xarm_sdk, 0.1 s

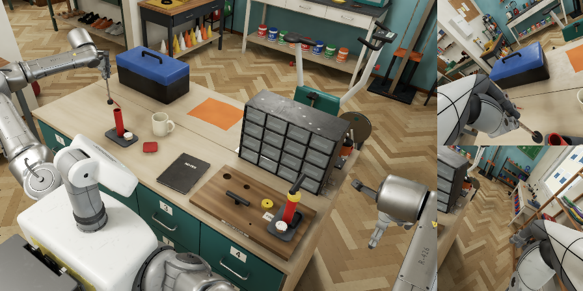R 463 -578 363, 0 0 -100, 93 -36 0, 104, tips 9 -10 133, 25 112 135, 7 113 135, -11 113 131. L 627 605 330, 5 3 -100, -88 -47 -5, 0, tips 18 -45 135, 26 -57 136, 7 -54 135, -11 -44 65. Base. Camera -200 -466 1026, 67 39 -64, 54 -84 6
right.set_servo_cartesian([462.6, -578.1, 363.5, -179.9, 0.0, 68.6])
right.set_gripper_position(850)
right.move_thumb(8.8, -10.0, 133.1)
right.move_index(24.9, 112.3, 134.9)
right.move_middle(6.5, 112.7, 135.3)
right.move_ring(-11.4, 113.1, 131.3)
left.set_servo_cartesian([627.5, 604.5, 330.0, -177.0, 0.1, -61.7])
left.set_gripper_position(0)
left.move_thumb(17.6, -45.1, 134.5)
left.move_index(26.2, -57.3, 135.9)
left.move_middle(6.7, -54.2, 134.7)
left.move_ring(-10.8, -44.3, 64.5)
base.move(0.0, 0.0, 0.0)

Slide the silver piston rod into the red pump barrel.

right.set_servo_cartesian([462.6, -578.2, 363.5, -179.9, 0.0, 68.6])
left.set_servo_cartesian([627.5, 604.0, 329.6, -177.0, 0.1, -61.7])
left.move_thumb(18.4, -49.8, 133.1)
left.move_index(24.6, -53.1, 134.6)
left.move_middle(6.6, -52.7, 134.0)
left.move_ring(-10.8, -44.4, 64.5)
base.move(-0.1, -0.1, 0.0)
